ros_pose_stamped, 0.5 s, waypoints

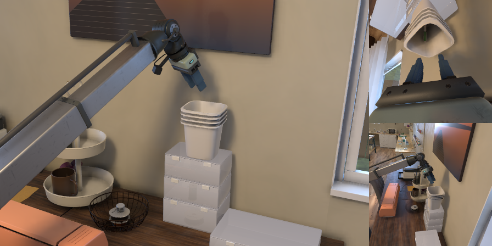R 985 510 1288, 55 13 -83, -23 97 0, 40. Camera 428 -778 1628, 35 88 -32, 93 -36 3
pose: {position: {x: 0.9851, y: 0.5102, z: 1.2876}, orientation: {x: -0.111, y: 0.949, z: 0.035, w: 0.293}}
gripper: {position: 0.0400}

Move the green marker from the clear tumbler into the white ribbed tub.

pose: {position: {x: 0.9714, y: 0.5072, z: 1.2965}, orientation: {x: -0.111, y: 0.947, z: 0.036, w: 0.299}}
